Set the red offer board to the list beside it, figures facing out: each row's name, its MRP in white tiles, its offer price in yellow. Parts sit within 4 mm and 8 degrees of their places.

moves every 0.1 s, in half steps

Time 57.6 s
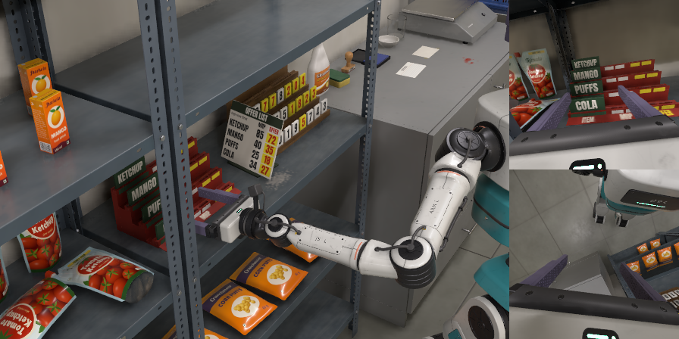C532 R678675692500600500407500464128e744636668 L450738600416509554554500584116e572726526

L511490518500500500460
L520478540500500500460
L531468558500500500460
L539460573500502500460e492514510
L543454582500502500460
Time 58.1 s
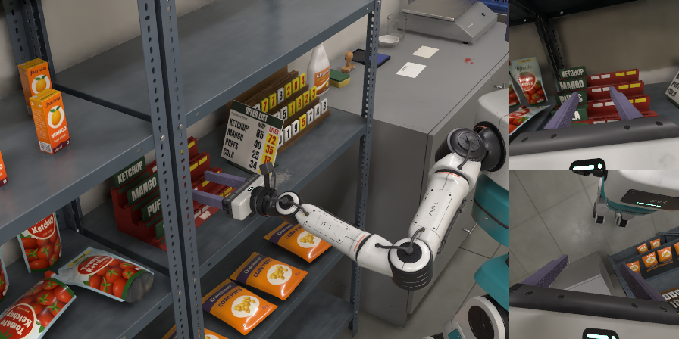C532 R678675692500600500407500464128e744636668 L458730615416509554554501584076e571728527

L544454584500502500464
L544456584
L544456584e464504528
L544454584e457500534
L544454584500502500500e450492537
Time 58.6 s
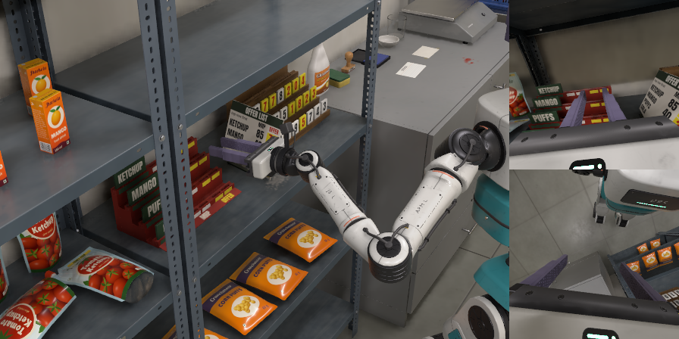C532 R678675692500600500407500464128e744636668 L471717638417509555555500584040e562730535

L546458583e446484540
L548462585e443476545
L549468587502502500500e441464554
L551474588e438442557
L553482588500502500500e438414557
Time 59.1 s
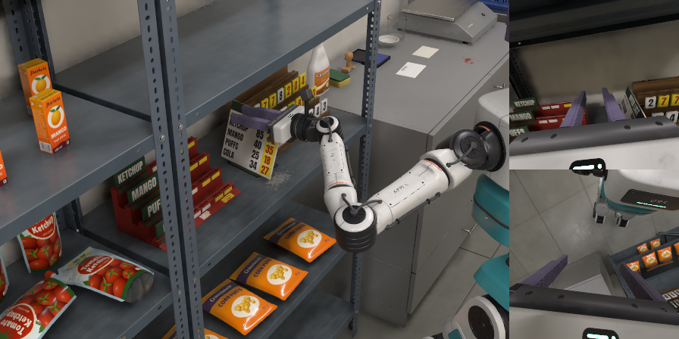C532 R678675692500600500407500464128e744636668 L485708662417508556556500583040e545720549

L553492588e442406572
L556498589
L556500589500502498500
L556506589
L554512590
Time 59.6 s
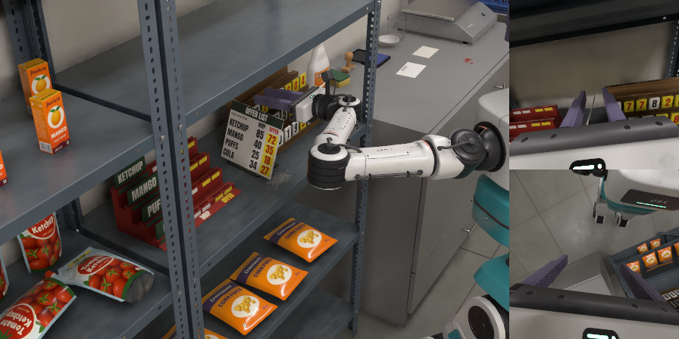C532 R678675692500600500407500464128e743636668 L500709686418509557557500582040e533697574

L550520591500502500500
L547528589
L542538586
L540544585
L538548585498502500500
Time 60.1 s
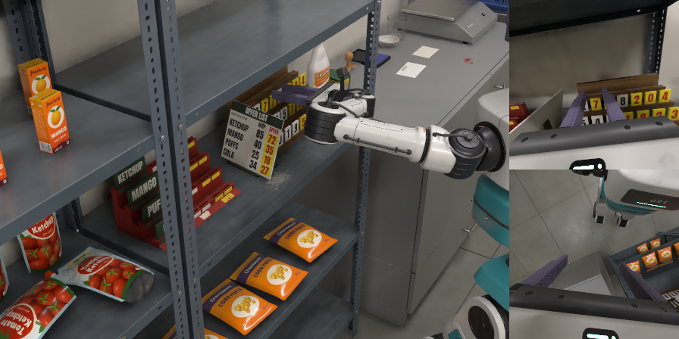C532 R678675692500600500407500464128e744636668 L512718711418508557557500582040e534688606

L535550582
L531546573500502500500
L522538563
L504526548
L487514536500502498500
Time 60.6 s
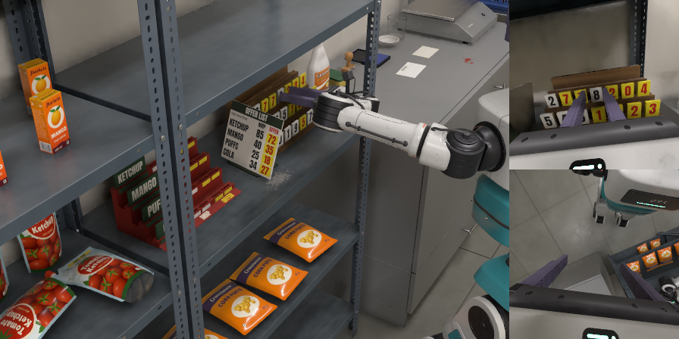C532 R678675692500600500407500464128e744636668 L517728728419508557558500582040e541693627

L480506526e507496511
L479500516
L487498507
hold
hold
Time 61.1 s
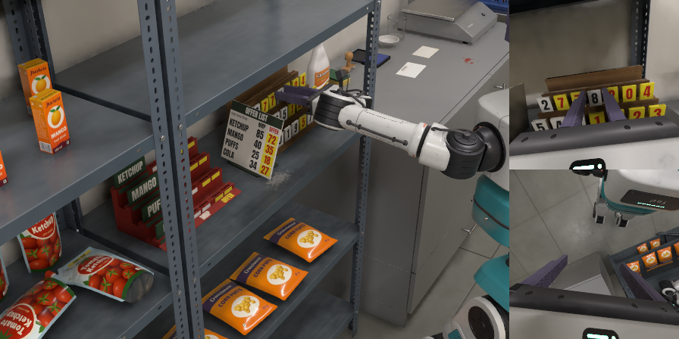C532 R678675692500600500407500464128e743636668 L514729731419509558558500581040e542692628

L499500502
hold
hold
L499500502500500500480
hold
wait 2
